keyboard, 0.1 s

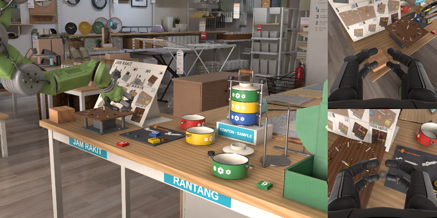R -170 348 1603, 31 67 67, 91 0 -42, 11, tips 18 -14 131, 18 13 130, -18 15 131, -18 -15 131. L -532 265 1783, 78 62 13, 17 0 -99, 21, tips 18 18 147, 18 -18 147, -18 -18 147, -18 18 147. Base. Camera 462, 0 22 98, 100 0 0

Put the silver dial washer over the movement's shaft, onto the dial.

R> a15 r6 w14 q2 middle 0 -1 0 ring 0 1 0
